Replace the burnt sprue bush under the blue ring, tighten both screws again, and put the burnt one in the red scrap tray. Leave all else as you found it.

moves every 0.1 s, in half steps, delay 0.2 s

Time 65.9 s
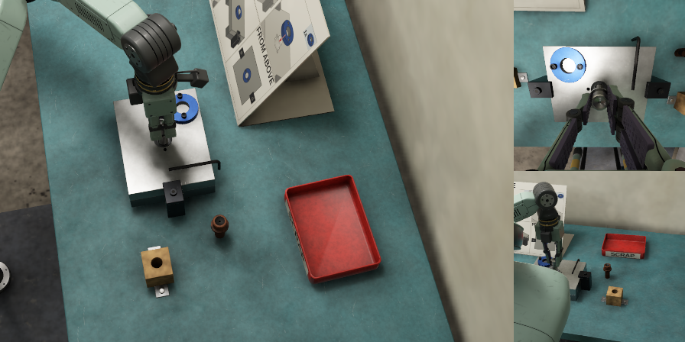C564 R470834441500600500521500402024e407802498

hold
hold
R500514500
R500530500
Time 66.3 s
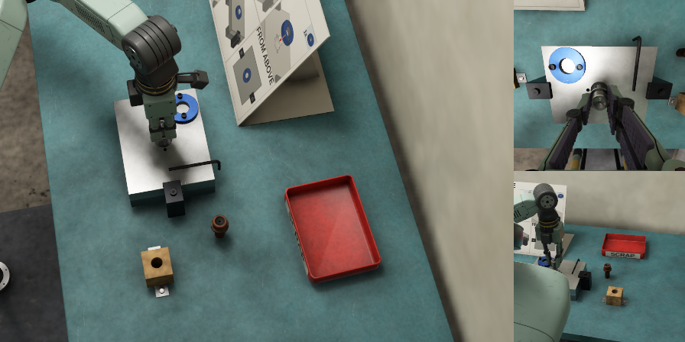C564 R470835441500600500521500402024e407802498

R500538500
R500534500
R498526499
R500516500
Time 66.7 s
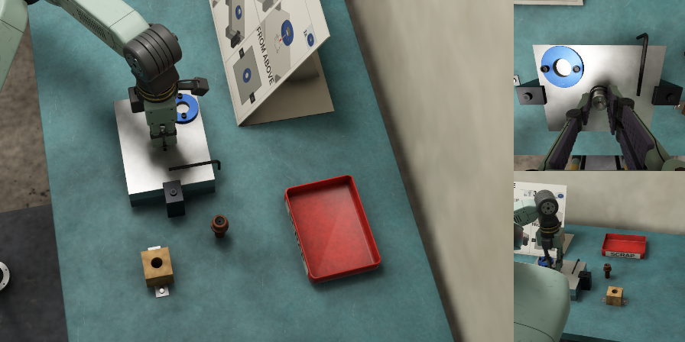C564 R470843441500600500521500402024e406806500

R500508500
hold
hold
R500500500
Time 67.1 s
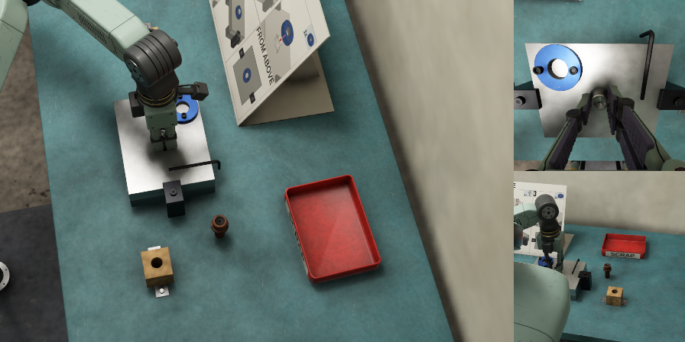C564 R470844441500600500521500402024e406806500

hold
hold
hold
hold
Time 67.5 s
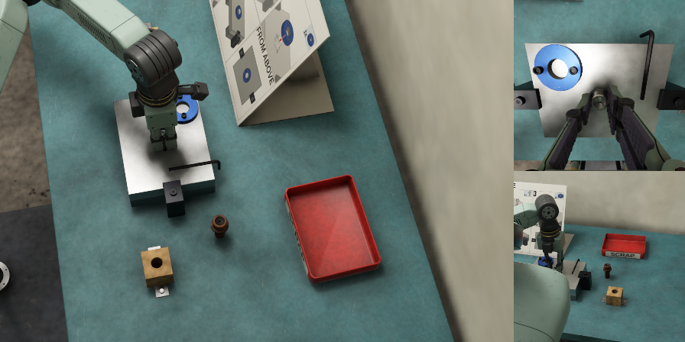C564 R470844441500600500521500402024e406806500

hold
hold
hold
hold
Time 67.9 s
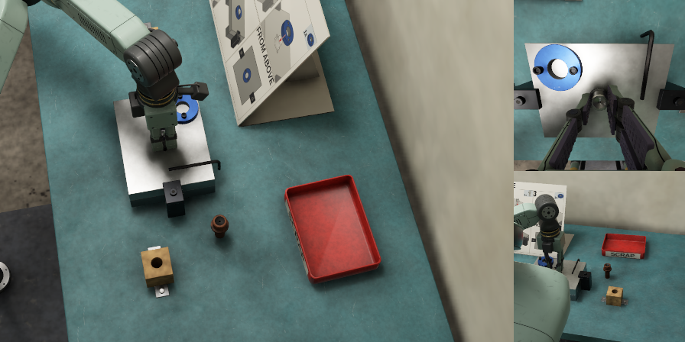C564 R470844441500600500521500402024e406806500

R500500500500500500512
hold
hold
hold
